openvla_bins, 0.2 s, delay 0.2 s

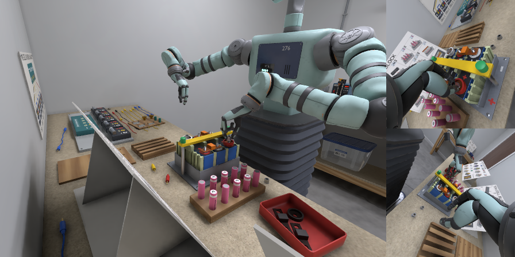R -45 -118 827, -2 94 34, 43 31 -85, 15, tips 13 20 104, 13 58 105, 5 36 62. L 126 27 663, -2 94 34, 99 -2 12, 1, tips 13 -31 104, 13 -51 105, 6 -38 53. Base. Camera 378, 2 -94 -34

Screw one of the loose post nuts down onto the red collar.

128 128 128 128 128 128 46 128 128 128 128 128 128 128 128 128 128 130 129 128 128 128 0 128 128 128 128 128 128 128 128 128 128 128 128
